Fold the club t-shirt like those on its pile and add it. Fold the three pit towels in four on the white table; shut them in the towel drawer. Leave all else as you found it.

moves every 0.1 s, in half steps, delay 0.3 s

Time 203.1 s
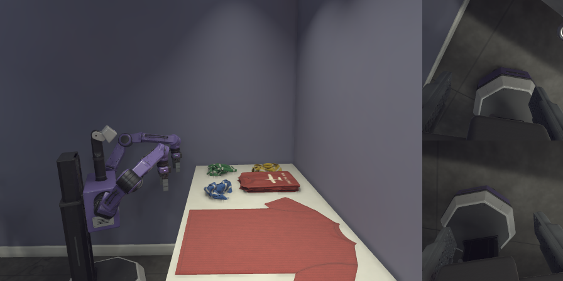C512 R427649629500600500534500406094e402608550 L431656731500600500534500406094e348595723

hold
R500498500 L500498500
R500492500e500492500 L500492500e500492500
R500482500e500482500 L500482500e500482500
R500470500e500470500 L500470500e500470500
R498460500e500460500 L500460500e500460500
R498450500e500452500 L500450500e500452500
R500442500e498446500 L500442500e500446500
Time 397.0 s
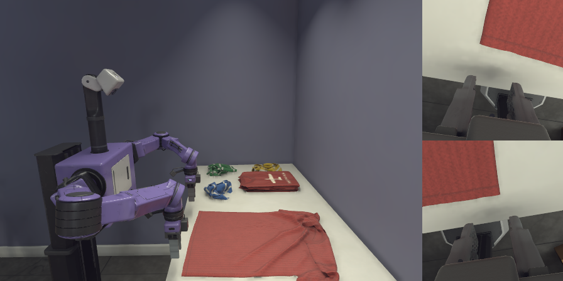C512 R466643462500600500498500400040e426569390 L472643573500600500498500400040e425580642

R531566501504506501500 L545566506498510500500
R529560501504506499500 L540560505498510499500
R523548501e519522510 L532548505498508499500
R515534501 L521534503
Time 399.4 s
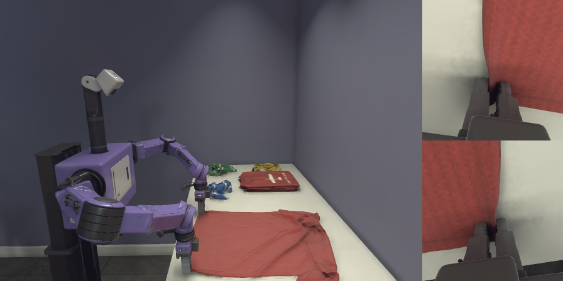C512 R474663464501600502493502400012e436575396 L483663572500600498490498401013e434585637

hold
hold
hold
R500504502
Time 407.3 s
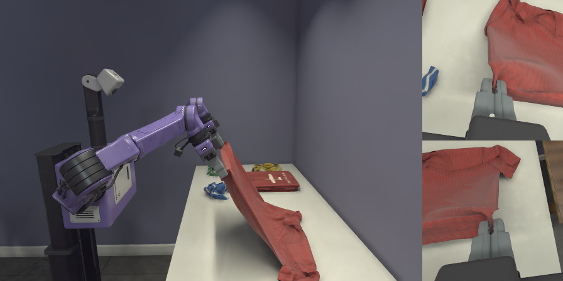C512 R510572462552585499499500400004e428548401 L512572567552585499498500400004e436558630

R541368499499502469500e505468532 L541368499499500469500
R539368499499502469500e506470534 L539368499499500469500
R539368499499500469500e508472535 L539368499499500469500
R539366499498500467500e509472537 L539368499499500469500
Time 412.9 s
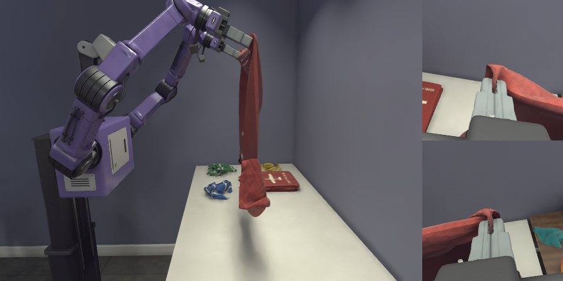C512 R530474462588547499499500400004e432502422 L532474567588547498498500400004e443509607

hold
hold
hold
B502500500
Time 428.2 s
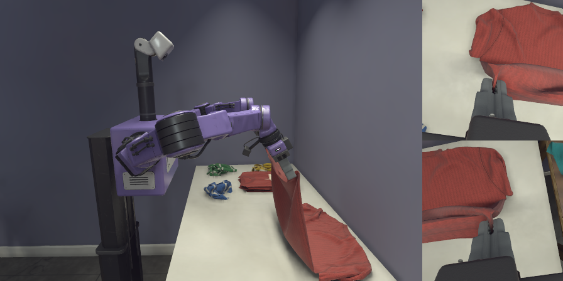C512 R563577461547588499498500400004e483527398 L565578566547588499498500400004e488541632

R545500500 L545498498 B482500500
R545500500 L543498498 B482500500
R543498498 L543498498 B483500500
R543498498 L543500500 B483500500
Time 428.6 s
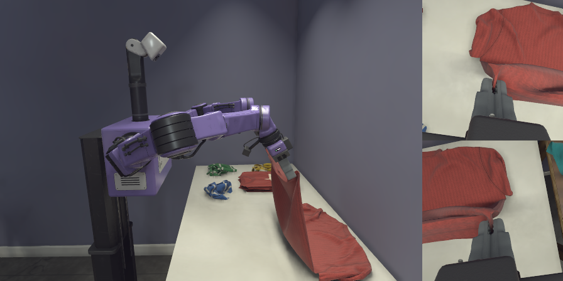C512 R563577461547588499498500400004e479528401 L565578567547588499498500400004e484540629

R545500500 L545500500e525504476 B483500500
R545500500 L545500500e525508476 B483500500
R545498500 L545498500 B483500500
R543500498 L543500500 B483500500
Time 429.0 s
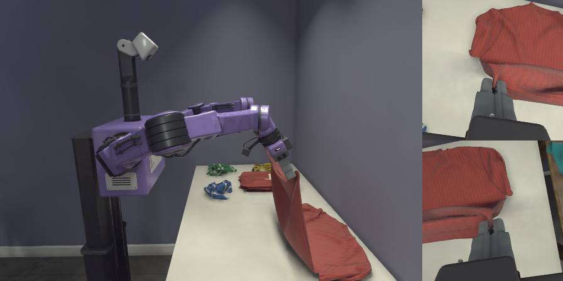C512 R563577461547588499498500400004e475528405 L565577566547588499498500400004e480540626

R543498498 L543498500 B483500500
R541498499e522510522 L541498499 B483500500
R541498499 L541498499 B484500500
R541500499 L541500499 B484500500
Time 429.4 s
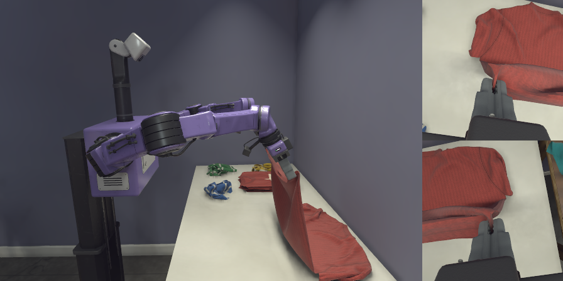C512 R563577461547588499498500400004e472528409 L565578567547588499498500400004e477541622

R541500499 L541500499 B484500500
R539500499 L539500499 B485500500
R537498499 L537498499 B486500500
R537500499 L537500499e518510473 B486500500
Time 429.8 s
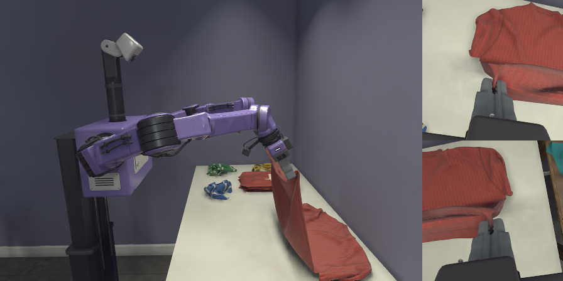C512 R563577461547588499498500400004e468530413 L565577566547588499498500400004e473541618

R535500500 L535500500 B486500500
R533498498 L533500498 B487500500
R531498499 L531498499 B488500500
R531500499 L531498499 B489500500
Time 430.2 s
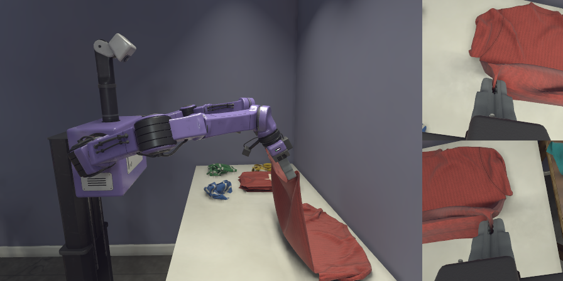C512 R563577461547588499498500400004e465531418 L565578567547588499498500400004e470541613

R529500499 L529498499 B489500500
R529500499 L527500500 B490500500
R525500500 L525500500 B490500500
R522500499 L523500501 B491500500
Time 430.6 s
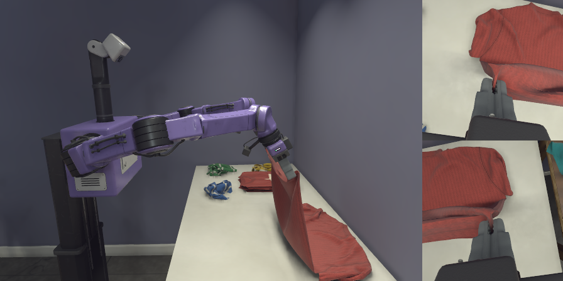C512 R563577461547588499498500400004e463532423 L565577566547588499498500400004e467542608

R520500499 L520500499 B492500500
R518498500e510514518 L518498500 B493500500
R518500500 L518500498 B494500500
R516500498 L516500500 B494500500
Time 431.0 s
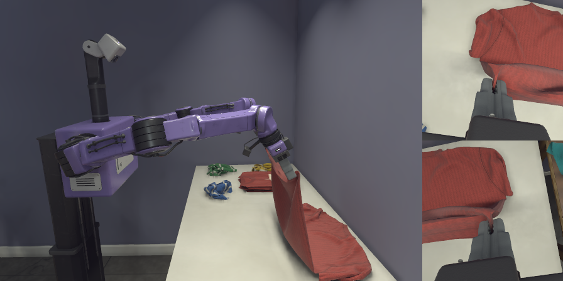C512 R563577461547588499498500400004e461533427 L565578567547588499498500400004e465542604

R512500499 L512500499 B495500500
R508498500 L508498500 B496500500
R506498501 L506498501 B497500500
R506500501 L506500501
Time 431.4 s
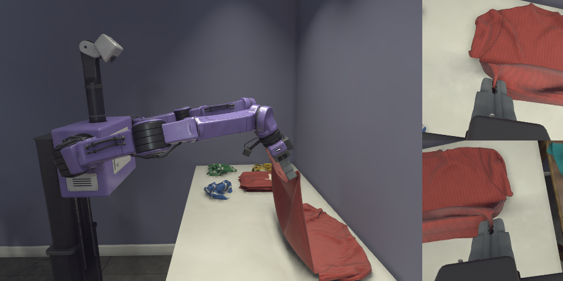C512 R563577461547588499498500400004e460535430 L566578567547588499498500400004e464542601

hold
L504500499
hold
hold
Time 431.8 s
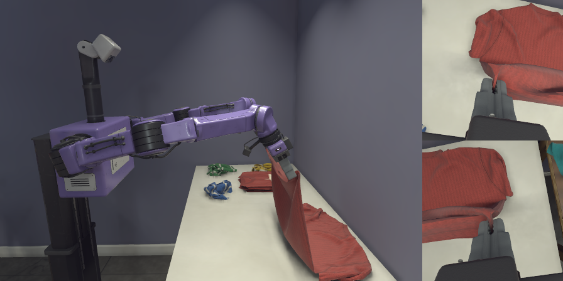C512 R563577461547588499498500400004e459536432 L565577567548588499498500400004e463542599

L498498500
hold
hold
hold
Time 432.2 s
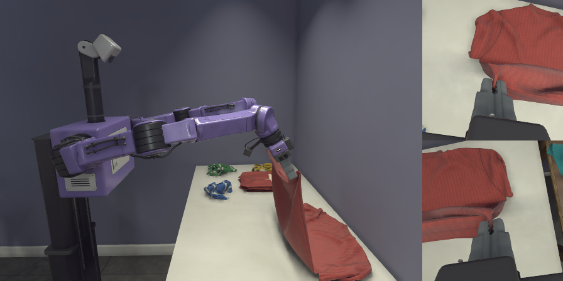C512 R564577461547588499498500400004e459536433 L566578566547588499498500400004e463542598

hold
hold
R485510499500500502500 L485510499500500502500
R469524501499500504500 L469524501499500504500
R449542502500500508500 L449542502500500508500
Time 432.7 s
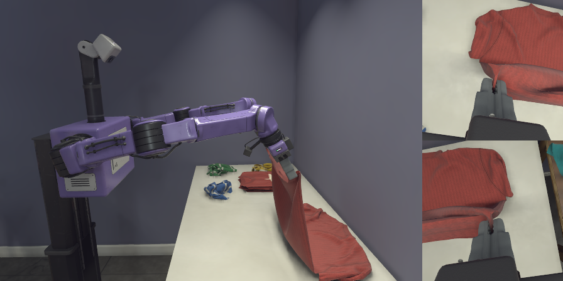C512 R564577461547588499498500400004e459536432 L566578566547588499498500400004e463542598

R434554501500500510500 L434554501500500510500
R426562501501500512500 L424562502501500512500
R422564500501500514500e477508446 L420564503499500515500e474520555
R422566500501500514500e478512450 L420566503499500515500e475522551
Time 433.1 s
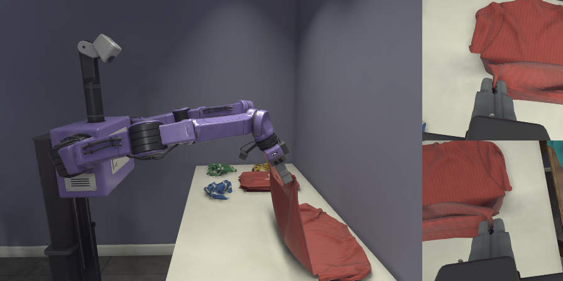C512 R559582461545589499498500400004e458535428 L561582567545589499498500400004e462543603

R422568500499500515500e479514454 L420566501499500515500e474522545
R422568500499500515500 L422566500499500515500e477516540
R420566501499500515500 L420566501499500515500e476518539
R420564501501500514500 L420566503500500516500
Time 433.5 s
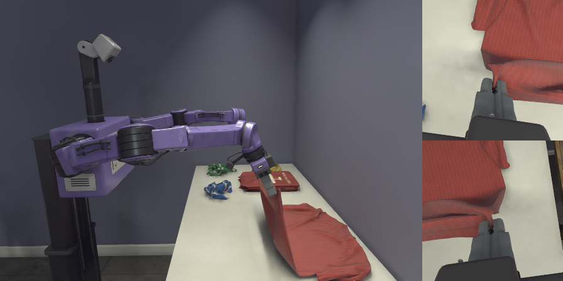C512 R546593461539592500498500400004e454536419 L548593567539592499498500400004e457545612

R420564503501500514500 L420566503502500516500
R422566502500500516500 L422566502500500516500
R422566502500500516500 L422566502500500516500
R422566500500500516500e486518477 L422566502499500515500e475520524
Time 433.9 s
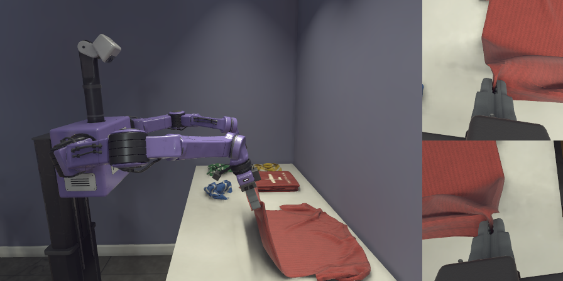C512 R535602461532595499498500400004e450538412 L537602567532595499498500400004e453548619

R422566500499500515500 L420566501499498515500e481522523
R422566500501500514500 L422564502501498514500e479522524
R422566502501500514500 L422564502501500514500e480518521
R422566502501500512500 L422564502501500512500e480518519
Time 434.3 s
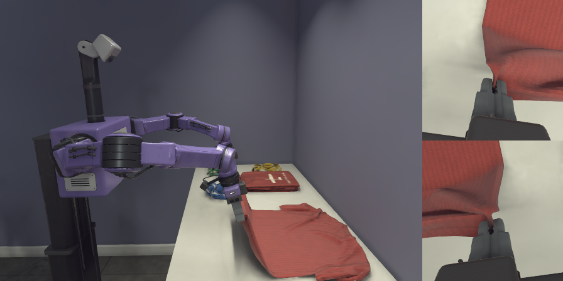C512 R520615462523597500498500400004e447540408 L522615567523597499498500400004e449551624

R422566502499500513500 L422566502499500513500e476520522
R422566502499500513500 L422566502499500513500e481520517
R422564502501500512500 L422566502499500513500e479522517
R422566502501500512500 L422566500501500512500e483520514
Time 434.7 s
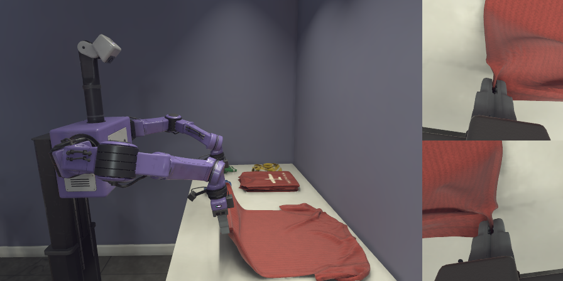C512 R507626462516599500498500400004e445543404 L509626567516599500498500400004e446554628

R424566500501500514500 L422566502501500514500e484522512
R422566500500500516500 L422564500502500516500e488520509
R422564502500500516500 L422564502500500516500e486522510
R422564502500500516500 L422564502500500516500e486522510
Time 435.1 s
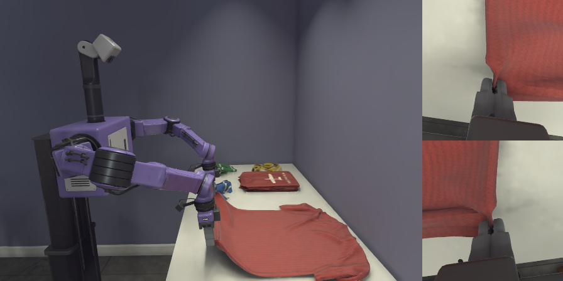C512 R494637462509600500498500400004e443547402 L496637568509600500498500400004e442558631

R422564502501500514500 L422566502499500515500
R420564501501502514500 L420566501499500515500
R424562500501500514500 L424562502501500514500
R434552501499500513500 L434550501501500512500
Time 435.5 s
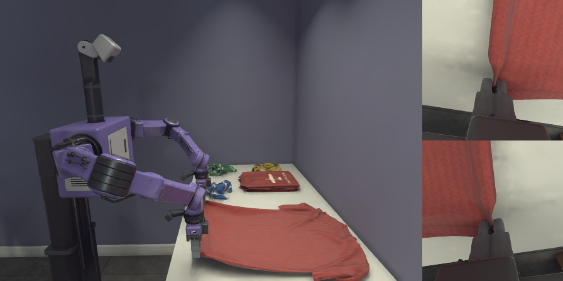C512 R481648463500600500499500400004e442551401 L483648568500600500498500400004e440561633

R453536501498500511500 L453536501500500510500
R471520501500500508500 L471522501500500508500
R486508501
hold
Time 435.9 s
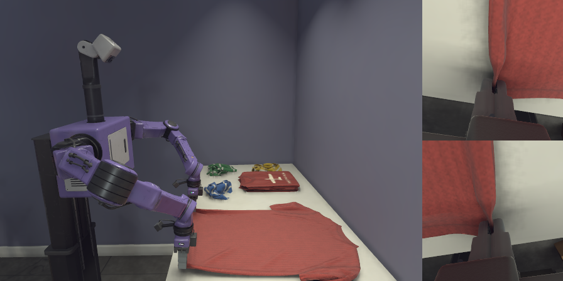C512 R470657463493600500498500400004e442555401 L472657568493600500498500400004e439565633

hold
R500500500
hold
hold
hold
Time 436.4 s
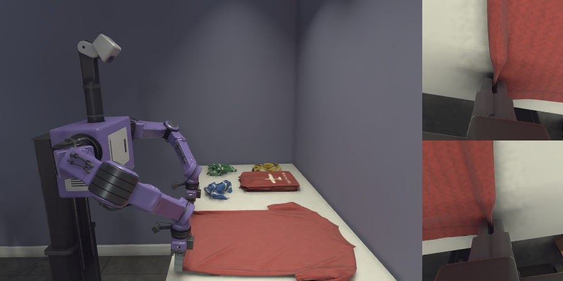C512 R467660463489599500498500400004e443556401 L469660568489599500498500400004e439566633

R496500499504500499500 L496500501494498499500
R493500497510502500500 L494500501490498500500
R489500496518502500500e461512466 L488500503482498500500
R487500497524502498500 L486500503475498500500e456504529
R485500495527502500500 L484500504473496500500
R485500495527504500500 L484498504473496500500
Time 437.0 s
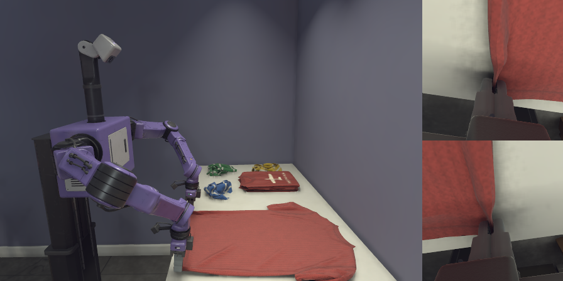C512 R466660463489599504498503400004e442556400 L468660568489599497498497400004e438565634

R487498497522504499500 L486498503478498501500
R491500498518502498511 L491498504482498500511
R494498491 L494498510
R497498486506500501515 L497498515496500499515
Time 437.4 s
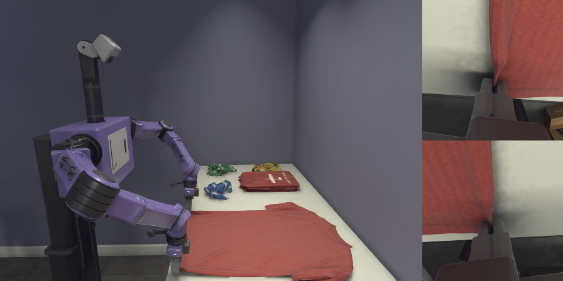C512 R464660462490598516497516401004e433559394 L466660569489598484500484401004e430566639

R497496480 L498496519498500500500
R499494478500500500510 L500494525500500500510
R500484467493500497500 L502484533506500499500
R504468458488500495512 L506468542511500495511
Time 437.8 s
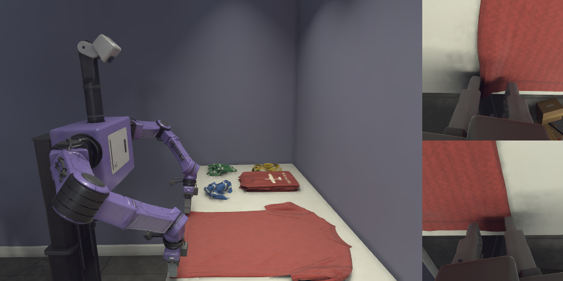C512 R463659460491596525496524403029e428559390 L465659571490597476500476403030e426565641

R509434461484500494500 L511434538517502492500
R515404470482498492508 L518404531519502491509
R527386485482498494500 L528384514517502492500
R538380497485498497505e503464503 L540380503516500496505
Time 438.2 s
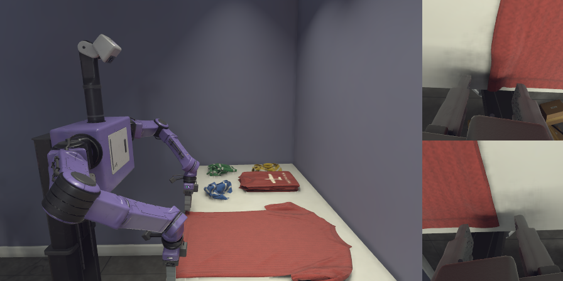C512 R463657456492597522496522402051e424558388 L465657575490597478500478402051e422563643

R550380504488500501500e519462510 L549382497512500499500e523478492
R556382511490500500505e526458514 L557382490510502500504
R561382512492500500500e534456521 L559384488508502500500
R561382514492500500504 L561382488506500501504
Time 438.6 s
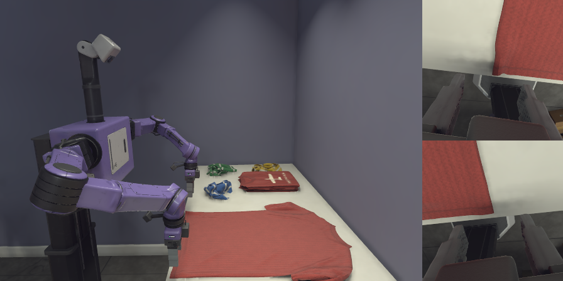C512 R468638452495599512498512401064e420552386 L470638579495599489499489401065e419558645

R561384516494498501500 L560384486506500501500
R561386516494498501503 L562384485506500501504
R564386518494500501500 L562386485
R564386518494500501504e536446541 L562386485504500501503e552458467
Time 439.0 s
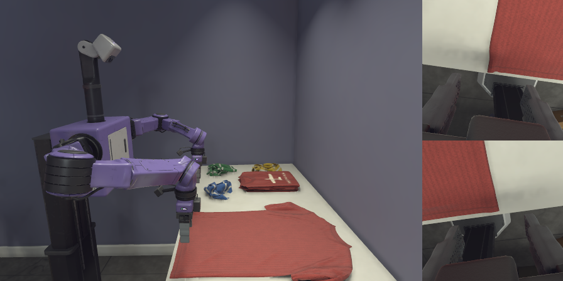C512 R478618454495600507497507400073e425545389 L480618577495600493499493400073e425554642

R562384518e535448543 L562386485504500499500e550456461
R562384518496500499503e533450545 L562386483506500499504e549452455
R562386518496500499500e533446552 L562386483506500499500e548446452
R559390517496500499500e532448556 L560390484e546446450
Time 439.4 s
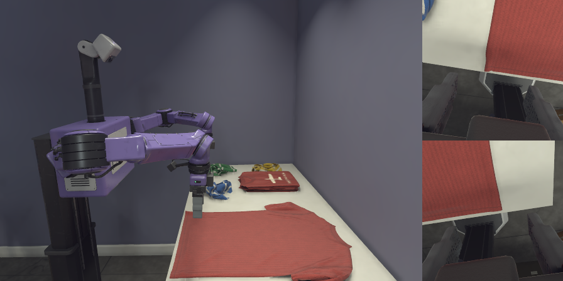C512 R488599457494600504498503400080e432535395 L491599575494600496499496400080e434546637

R551408515e526456549 L550408486504500499500e534454455
R538432512e519468539 L537432489
R520460508498500500500e512482524 L519460493
hold
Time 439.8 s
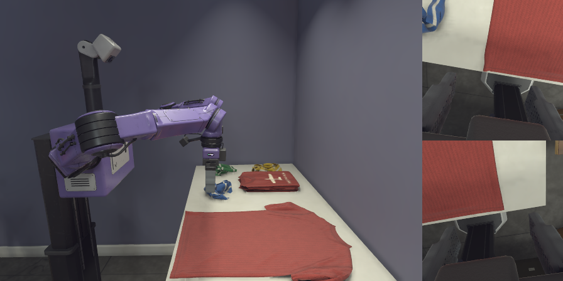C512 R499580460495600501498501400083e437526403 L501580572495600499499499400084e442538630

L502494500
hold
hold
R500502500
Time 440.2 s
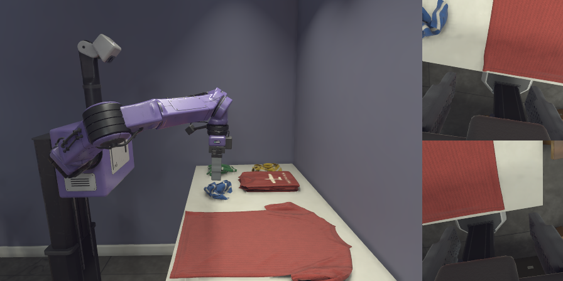C512 R502573461494600500498500400083e440522408 L504573571495600500498500400084e445533625

R500508500e500508500 L500508500e502508500
R500522500e500522500 L500520500e502520500
R500538500e500538500 L500538500e502536500
R500554500e500550498 L500554500e500550500
R500564500e500558498 L500564500e500558502
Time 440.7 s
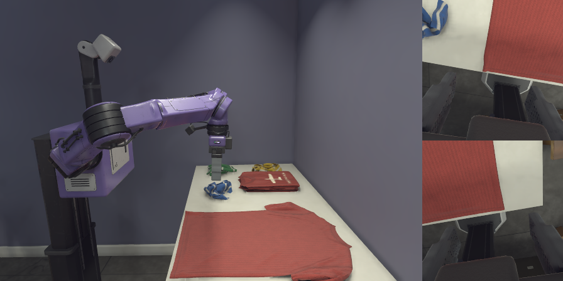C512 R502574461494600500498500400083e440522408 L504574571495600500498500400084e445534625

R500562500e500558498 L500562500e500558500
R500560500e500558498 L500560500e500556500
R500554500e500554500 L498554500e500554500
R500552500e500554500 L498552500e502554500
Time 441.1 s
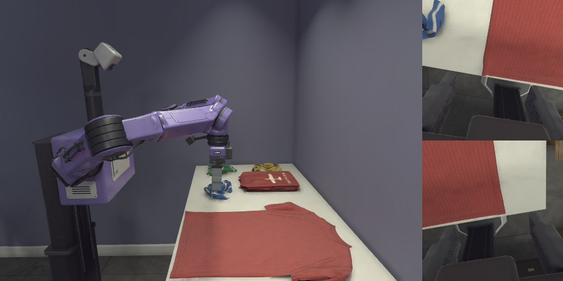C512 R502583461494600500498500400083e440530408 L505583571495600500499500400084e445541625

R500552500e500552500 L500552500e502554500
R500552500e500552500 L500552500e501552498
R500552500e498552500 L500552500e501552498
R500550500e498554500 L500550500e500552498
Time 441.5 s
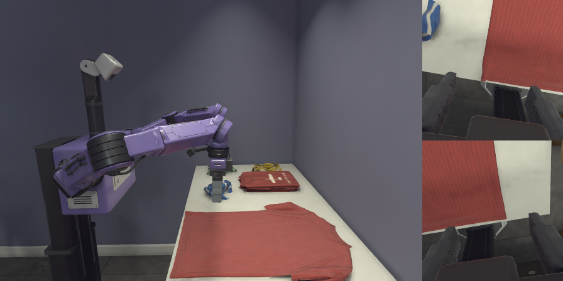C512 R502591461494600500498500400083e440539408 L504591571495600500498500400084e445550625

R500540500e498550500 L500540500e501548498
R500526500e498534500 L500526500e501534498
hold
hold
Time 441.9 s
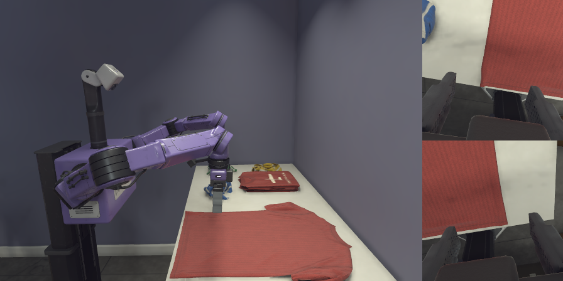C512 R502601461494600500498500400083e440548408 L504601571495600500498500400084e445559625

L498500500
hold
hold
hold
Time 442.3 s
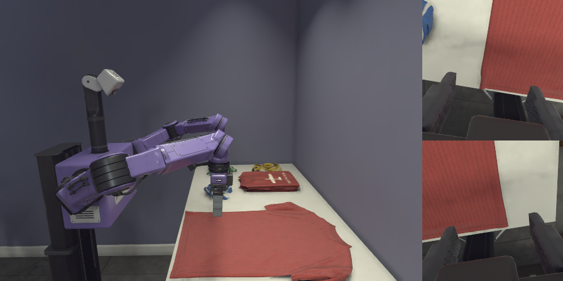C512 R502603461494600500498500400083e440552409 L505603571495600500498500400084e445563625

B506500500
B519500500
B534500500
B546500500
B553500500
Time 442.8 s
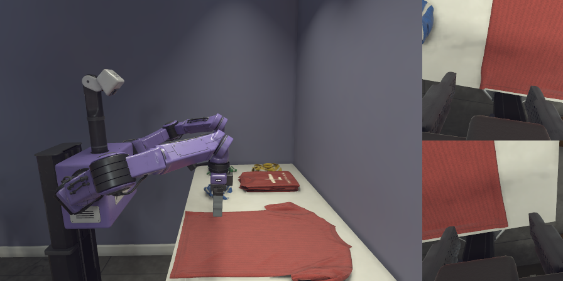C512 R503603461495600500498500400083e441552409 L505603571495600500498500400084e445563625

B553500499
B546500499
B533500500
B517500500
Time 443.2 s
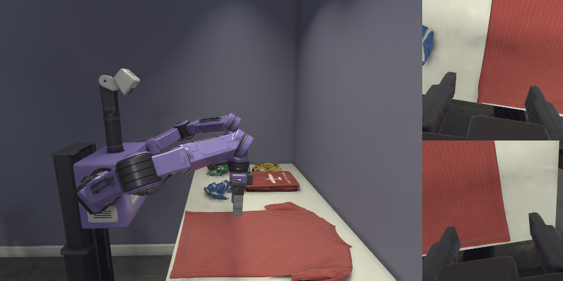C512 R522603461494600500498500400083e459552408 L524603571495600500498500400084e464563625

R490494500
hold
hold
hold
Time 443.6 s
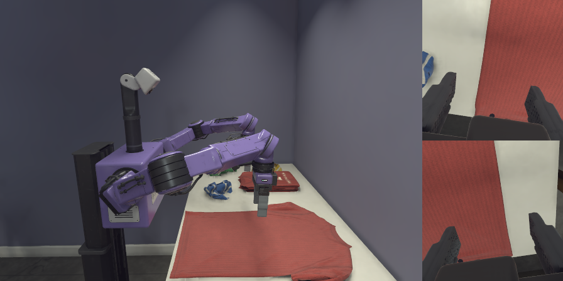C512 R537604460494600500498500400083e474552408 L540604570494600500498500400084e479563624

hold
hold
hold
R495500503 L498500500
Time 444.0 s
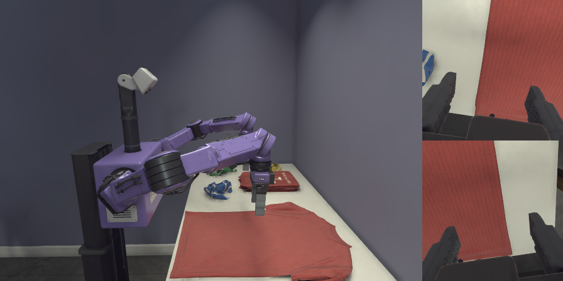C512 R535603460495600500498500400083e473552408 L538603570495600500498500400084e478563624

R486506520500498498500 L509506504500500498500
R476512539501494496496 L520516508499498496495
R460520565501490494500 L534528514501498494500
R445526587502486491496e506498509 L542536519500498492496
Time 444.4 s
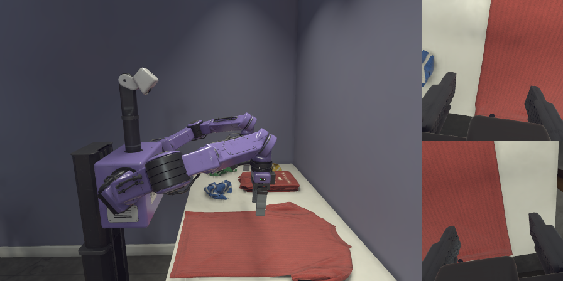C512 R536603460494600500498500400083e473552408 L538603570495600500498500400084e479563624

R436532602502484491500e512498516 L546540520500498490500
R435534606502484489496e518498523 L548542521500498490496
R435536606502484489500e522494532 L550542521502498489500
R437538606502484489496e526492539 L550542521502498489496
